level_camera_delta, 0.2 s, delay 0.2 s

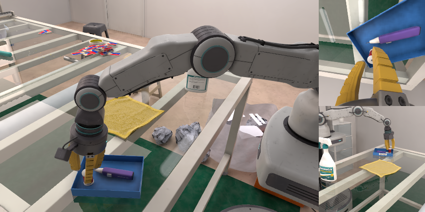R -178 509 458, -16 99 -2, 97 16 -20, 38. Camera 1338, 2 54 84, 100 -3 0

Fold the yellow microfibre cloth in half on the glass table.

R517454534504486498497
